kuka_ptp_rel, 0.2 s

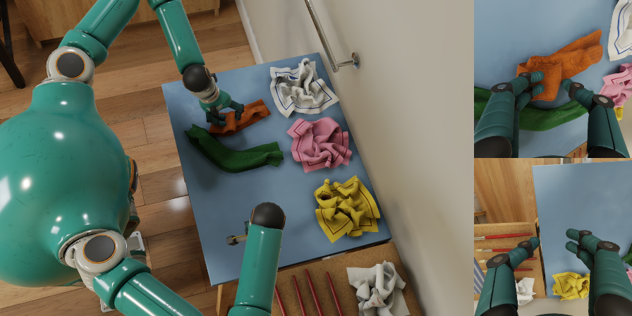R joints 113 84 -84 123 99 -80 -27, 429 -237 881, -1 0 -100, -1 100 0, 40, tips 0 -29 145, 12 28 147, -12 28 147. L joints 106 75 -94 132 -123 62 77, 470 175 797, 38 -9 -92, 89 -22 39, 27, tips 0 23 145, 12 -22 146, -12 -21 147. Torso joints 390. Base. Camera 228 -532 2180, 15 38 -91, 96 -27 5

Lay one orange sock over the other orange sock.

R: GRIP(40.3)
L: PTP_REL {A1 -2.80, A2 1.30, A3 0.19, A4 4.21, A5 -9.93, A6 1.04, A7 5.52}
L: GRIP(18.2)
L: SET_thumb({thumb_x 0.0, thumb_y -2.6, thumb_z 0.0})
L: SET_index({index_x 0.0, index_y 2.4, index_z -0.2})
L: SET_middle({middle_x 0.0, middle_y 2.6, middle_z -0.1})
